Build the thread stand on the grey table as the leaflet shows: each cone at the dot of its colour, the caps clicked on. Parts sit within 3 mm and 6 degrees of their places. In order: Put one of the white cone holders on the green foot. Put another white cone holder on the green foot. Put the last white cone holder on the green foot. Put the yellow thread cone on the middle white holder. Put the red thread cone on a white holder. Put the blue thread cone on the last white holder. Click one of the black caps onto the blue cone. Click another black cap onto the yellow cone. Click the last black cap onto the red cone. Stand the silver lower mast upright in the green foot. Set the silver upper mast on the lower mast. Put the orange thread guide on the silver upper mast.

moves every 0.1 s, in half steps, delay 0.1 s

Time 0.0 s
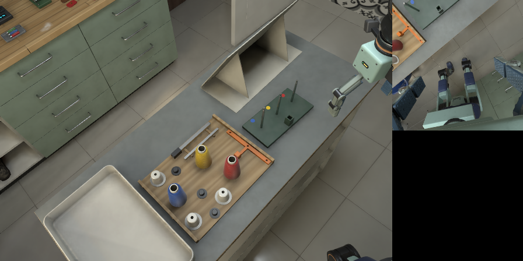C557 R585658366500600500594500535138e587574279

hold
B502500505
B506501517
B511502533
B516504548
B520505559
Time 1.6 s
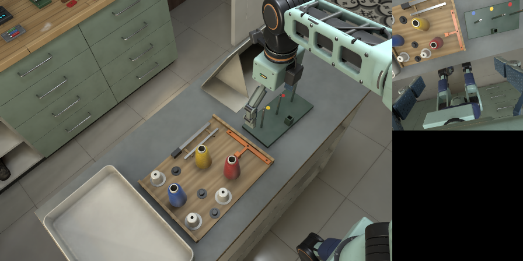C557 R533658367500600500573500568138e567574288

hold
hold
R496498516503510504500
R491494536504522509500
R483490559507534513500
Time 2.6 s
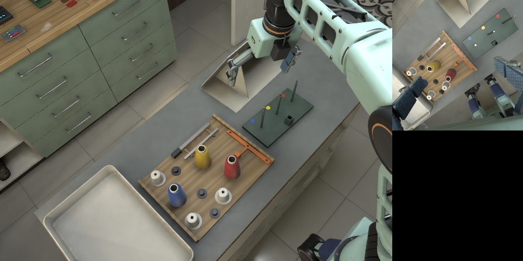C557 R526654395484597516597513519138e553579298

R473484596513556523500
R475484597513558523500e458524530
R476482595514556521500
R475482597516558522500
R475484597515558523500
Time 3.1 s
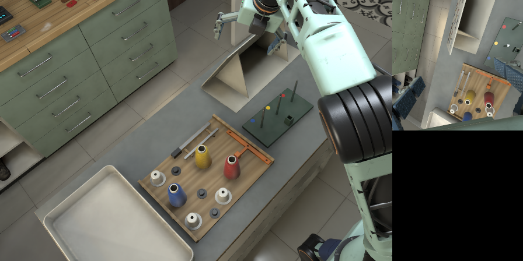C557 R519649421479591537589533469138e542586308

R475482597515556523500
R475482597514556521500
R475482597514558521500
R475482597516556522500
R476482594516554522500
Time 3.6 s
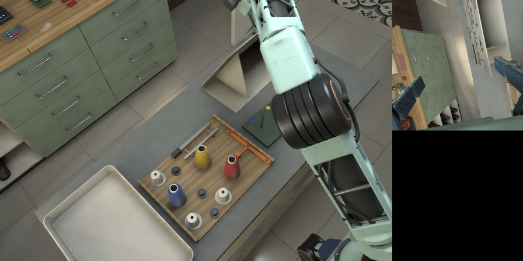C557 R513645448488582556554553434138e531600322

R480484582512548520500
R481488567510540516500
R488490545508526511500
R493494526506514505500
R496496512505506503500
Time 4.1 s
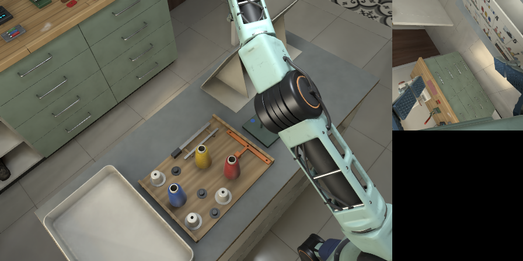C557 R509642463498577564524562426138e530614336

hold
hold
hold
hold
hold
R499500479496494498460
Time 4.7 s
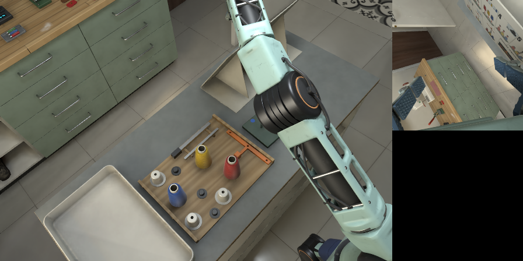C557 R509642463498576565523564426138e530614336

R497502453495490497460
R494506425492484494460e472456423
R492516406489480490460
R493530400488476489460
R494540398486474488460
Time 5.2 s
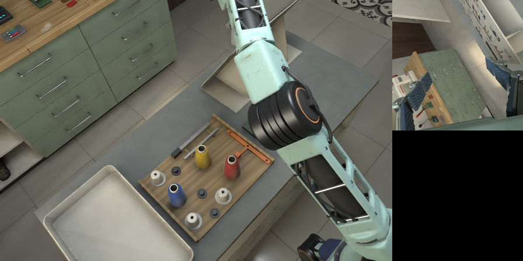C557 R507645446493580559537557427099e525602316

R493548400486474488460
R492552406486476488473
R493556404486474488500
R496556408485476490500
R494560407485476490500
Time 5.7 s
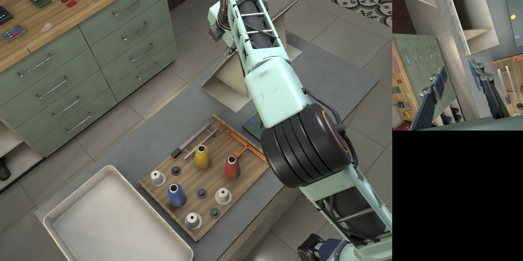C557 R505659420488587547560545433050e529591298

R493558409486476488500
R492558406486474488500
R495556410485476490500e515486467
R496558408485476490500
R493558409488476489500
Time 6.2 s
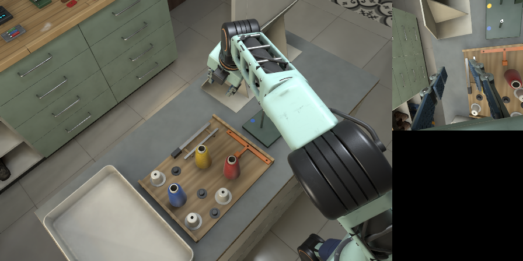C557 R503675394487593533578531445050e534585288

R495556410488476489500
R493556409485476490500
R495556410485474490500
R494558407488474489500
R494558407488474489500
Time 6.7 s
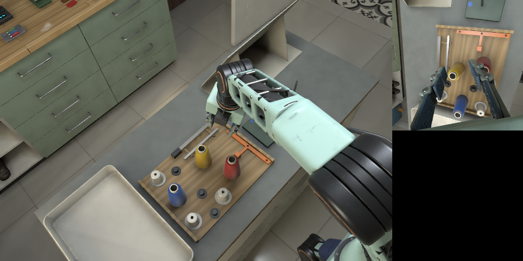C557 R501690369489597520591518463050e538583281

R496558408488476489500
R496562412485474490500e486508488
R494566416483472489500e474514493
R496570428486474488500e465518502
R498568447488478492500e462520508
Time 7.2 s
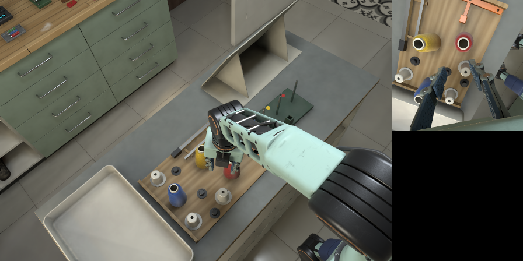C557 R499708345496600505599505485050e533585279

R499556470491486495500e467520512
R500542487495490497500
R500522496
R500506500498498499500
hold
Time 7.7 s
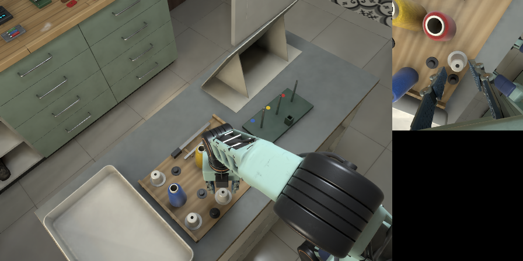C557 R499719339500600500600500496050e528589281

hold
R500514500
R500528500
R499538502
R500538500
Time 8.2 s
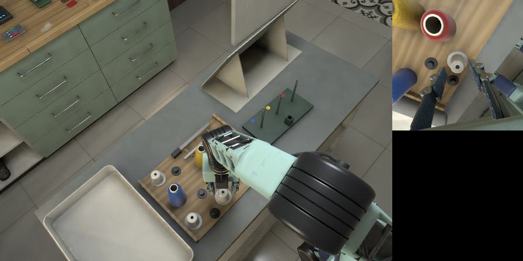C557 R499723339500600500600500496050e524591283

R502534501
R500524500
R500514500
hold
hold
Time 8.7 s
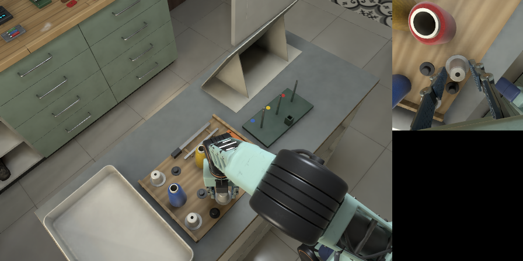C557 R499730339500600499600500496050e521594286

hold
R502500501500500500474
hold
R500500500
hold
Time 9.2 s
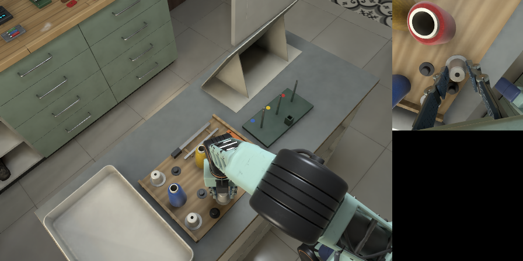C557 R499730340500600500600500496035e522594286

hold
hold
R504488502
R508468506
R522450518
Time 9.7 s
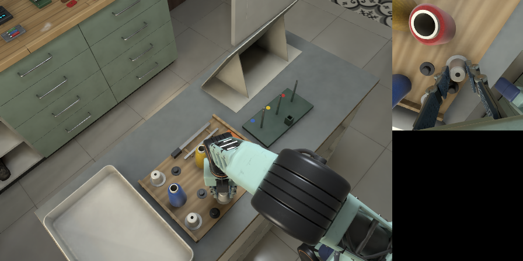C557 R500727340500600500600500496035e524592285

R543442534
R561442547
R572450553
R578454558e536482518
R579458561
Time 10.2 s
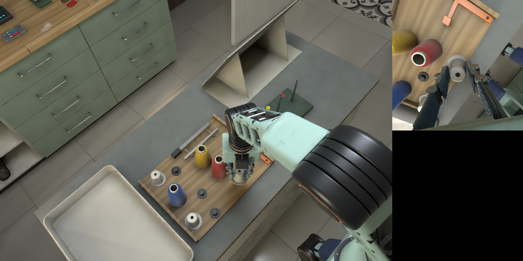C557 R517712353499600499600501496035e536585289

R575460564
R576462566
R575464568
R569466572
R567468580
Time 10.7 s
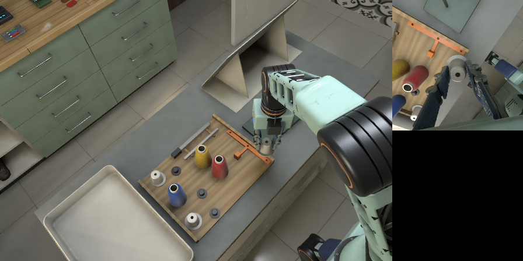C557 R538701371500600499600500496035e543583298

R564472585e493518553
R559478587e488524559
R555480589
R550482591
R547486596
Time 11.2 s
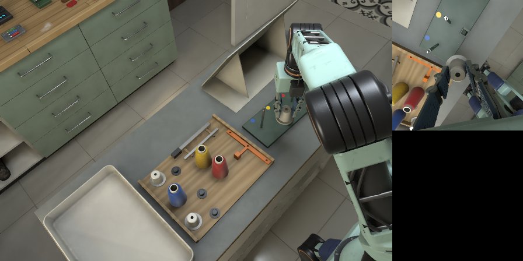C557 R554695395500600499600500496035e542590315

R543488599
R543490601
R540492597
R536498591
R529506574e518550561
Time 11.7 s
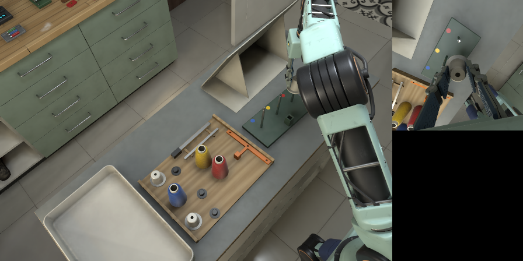C557 R566692421500600499600500496035e547604337

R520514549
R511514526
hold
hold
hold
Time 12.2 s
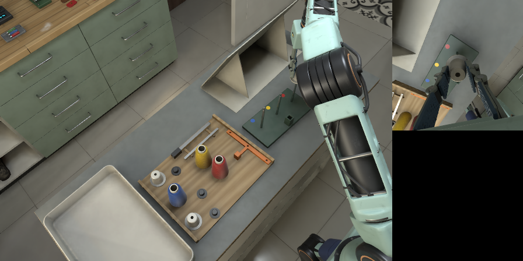C557 R569695428500600500600500496035e548609343

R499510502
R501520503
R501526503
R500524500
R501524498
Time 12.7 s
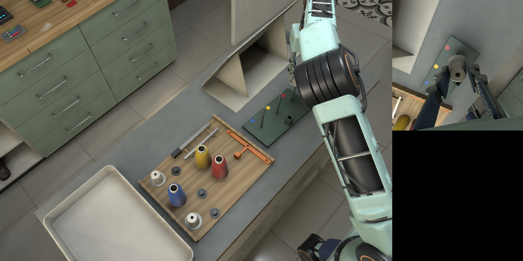C557 R569700428500600500600500496035e548611345

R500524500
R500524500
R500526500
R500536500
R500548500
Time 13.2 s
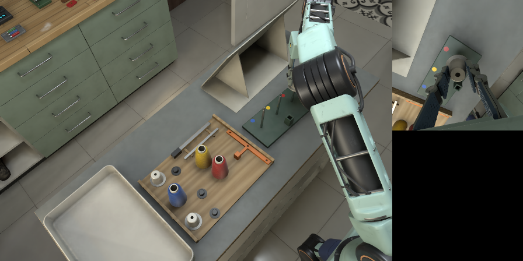C557 R569707428500600500600500496035e548613346

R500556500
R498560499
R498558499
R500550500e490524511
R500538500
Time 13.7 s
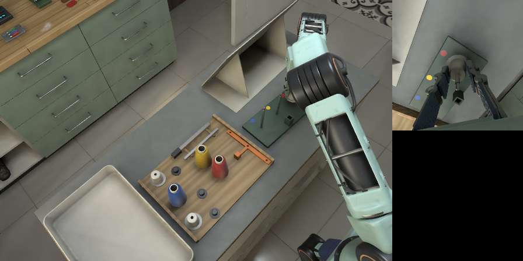C557 R569723428500600500600500496035e546619350

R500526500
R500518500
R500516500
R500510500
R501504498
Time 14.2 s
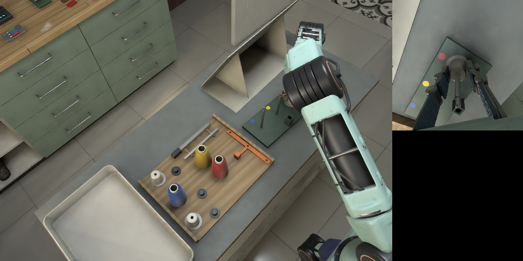C557 R569728428500600500600500496035e546622351

hold
hold
R500502500500500500515
hold
hold
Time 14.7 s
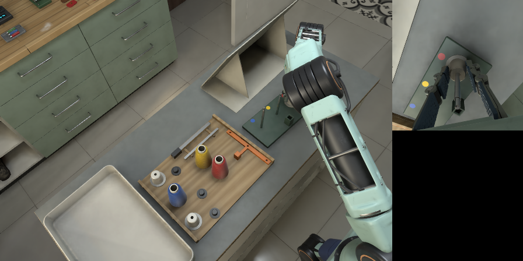C557 R569728428500600500600500496046e546622351

hold
R500496500
R500478500
R500454500
R500428500
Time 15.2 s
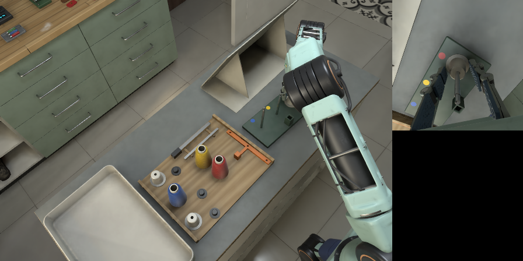C557 R569723428500600500600500496050e546619350

R497410501
R497398501
R493396496e504466475
R480402487e495466470
R462412478e490464463
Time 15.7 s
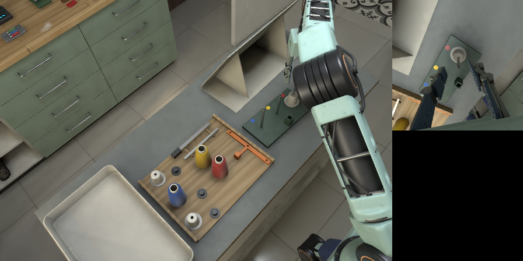C557 R566697427500600500600500496050e547609342

R438446463e476468456
R418484453e462474451
R408506448e457478448
R407512445e459482449
R409514446e462486451
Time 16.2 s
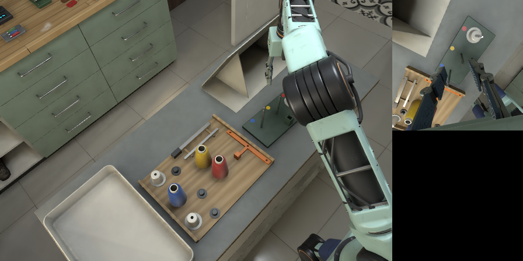C557 R545691414500600500600500496050e537601328

R410516447e465490455
R409518446e467494456
R409518446e468496457
R408516448e469498459
R407516445e469500459
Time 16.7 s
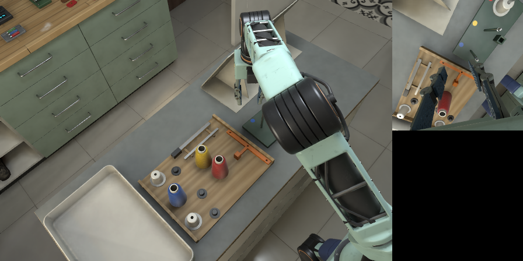C557 R520695400500600500600500496050e528599316

R409516446e470504462
R409518446e469506464
R408518448e469510464
R410516447
R409516446
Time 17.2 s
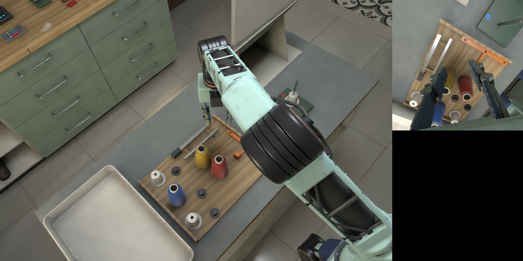C557 R495700386500600500600500496050e519601306

R407516445
R406518447
R409518446
R409516446e467528472
R410518447e466532474
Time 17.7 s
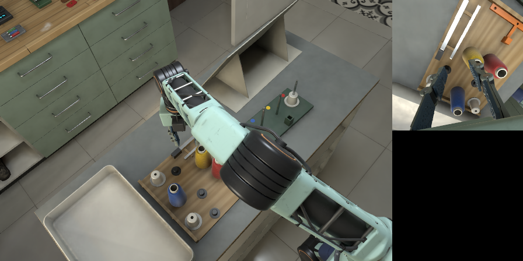C557 R469705371501600500600499496050e511608299

R411522450e468534479
R413528451e470538484
R422540455e471542487
R438550463
R464546479
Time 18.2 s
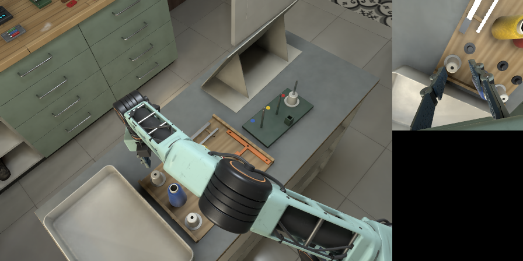C557 R447714359501600500600499496050e502619295

R484538492501500503500
R496520500
hold
hold
hold
hold
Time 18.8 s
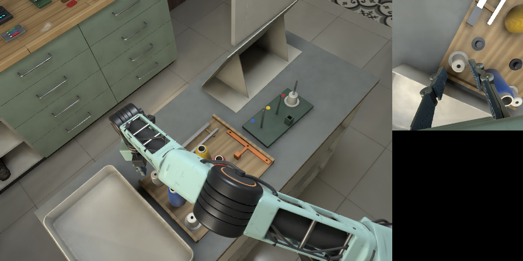C557 R445719358500600500600500496050e501622295

R503514499
R504530497
R504538497
R500538500
R500532500
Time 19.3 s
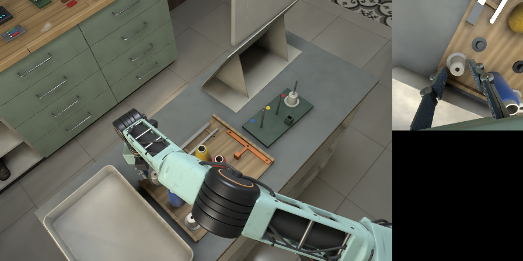C557 R446726357500600500600500496050e499624295

R500526500
R500514500
hold
hold
R500498500500500500474
hold
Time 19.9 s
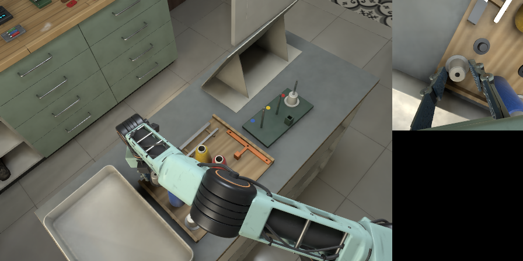C557 R446730357500600500600500496050e499626296

R500500500
hold
hold
hold
R500496500
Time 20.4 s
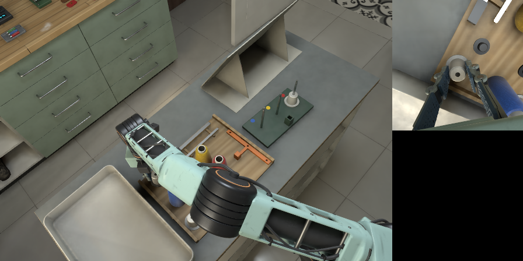C557 R446730358500600500600500496035e499626296

R500480500
R500458500
R507434504
R518418509e520462492
R537416519e525456495
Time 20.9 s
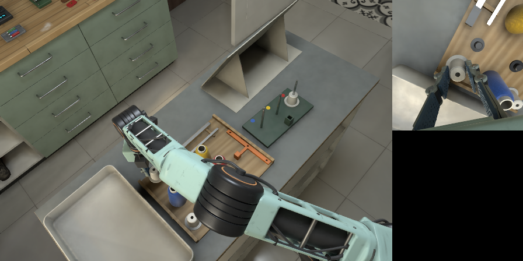C557 R447716358500600500600500496035e502619294

R552424529
R569442540
R582460547
R588472548
R590480549
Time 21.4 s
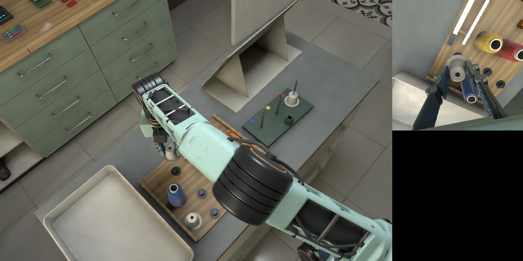C557 R467702369499600500600501496035e512606297

R588482548e527476518
R587482549
R590482549
R590482549
R590482549
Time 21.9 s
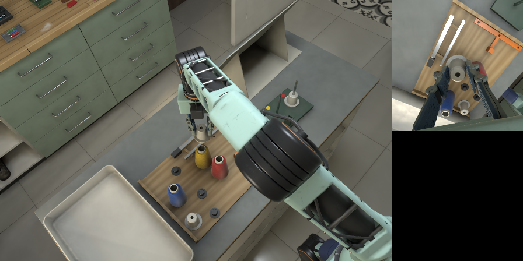C557 R491697382499600500600501496035e520599303

R587482549
R589484550e524492528
R590484549
R590486549
R591486551
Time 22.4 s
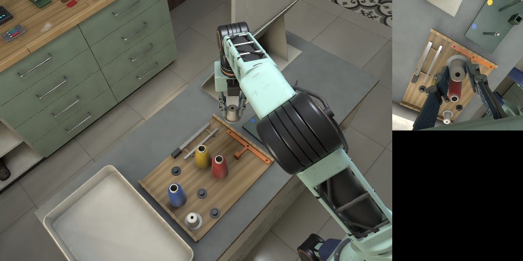C557 R516692395500600500600500496035e528596312

R589490550
R590494549
R590498549e522510541
R585500548
R582504547
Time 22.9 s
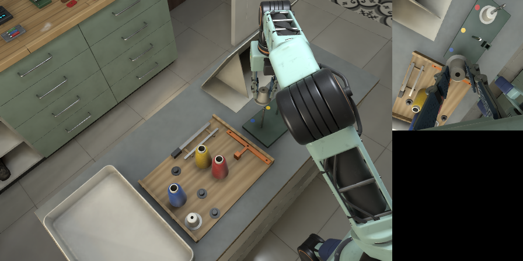C557 R541691408500600500600500496035e536598323

R574510540
R553516527
R529518517
R511512505
hold
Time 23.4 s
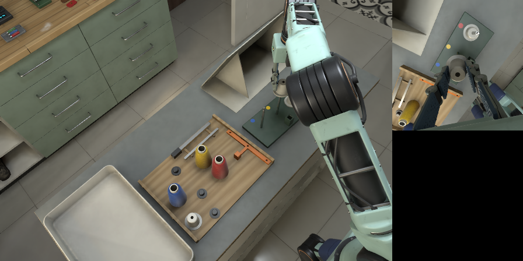C557 R553695415500600500600500496035e540601331

R500500500
hold
hold
hold
R500510500
R500520500
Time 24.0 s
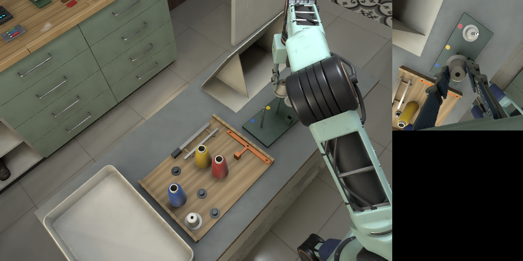C557 R553695415500600500600500496035e540601331

R500526500
R501524498
R500524500
R498524499
R498524499
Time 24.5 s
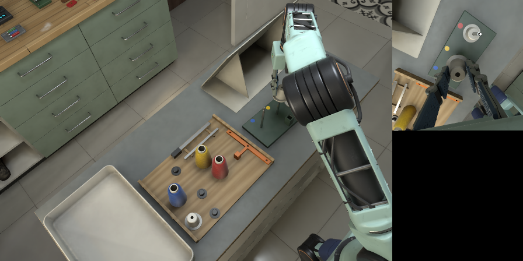C557 R553702415500600500600500496035e539603332

R500526500
R502534501e491514509
R500546500e489520512
R500558500e490522515
R500562500e492524516
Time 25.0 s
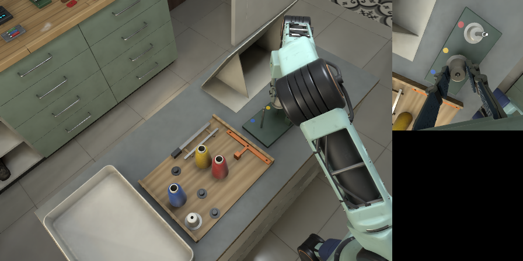C557 R553713415500600500600500496035e537608336

R501558498e494522517
R500548500e495520513
R500536500e496516512
R500526500
R500520500
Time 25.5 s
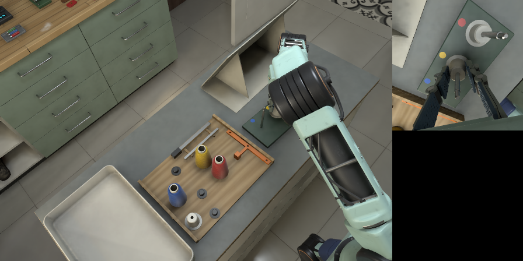C557 R553726415500600500600500496035e536613339

R500516500
R501510498
hold
R500502500
hold
R500502500500500500515
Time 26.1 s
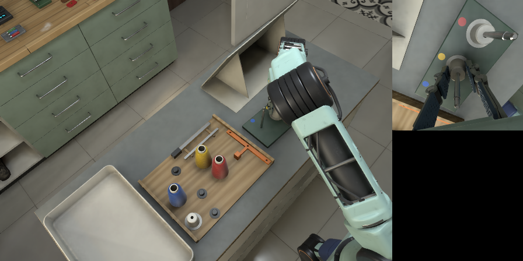C557 R553728415500600501600500496035e536614340

hold
hold
hold
R500496500
R500478500500502500500
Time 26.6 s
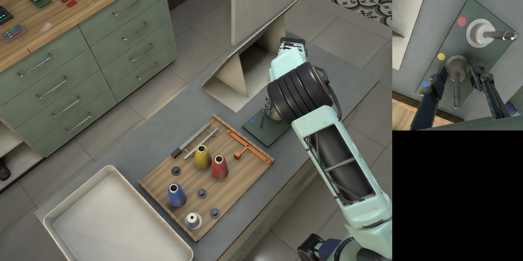C557 R553728415500600501600500496050e536614340

R500456500500504500500
R500430500500506500500
R498412499500508500500
R489402490500510500500
R481406477500512500500e497460453
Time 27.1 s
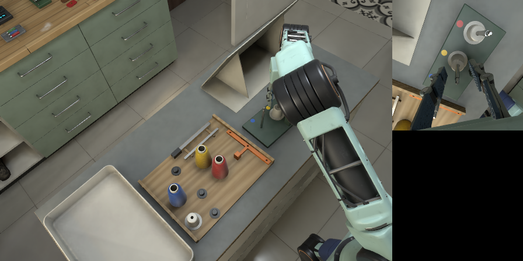C557 R553711414500600501600500490050e538605333

R462426456498512499500e487460442
R447446437498512499500e484460431
R440474424498512499500e481464427
R436496420497510501500e480470429
R434506419498508499500e481476432
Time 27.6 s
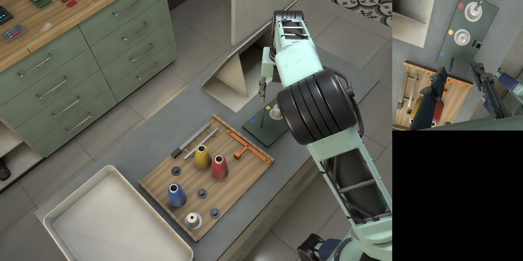C557 R540696399500600501598500479050e534594314

R434508419498508499500e486478432
R433508416500510500500e491480435
R435510417499510502500e493484436
R436508420497510501500
R435508421498508499500
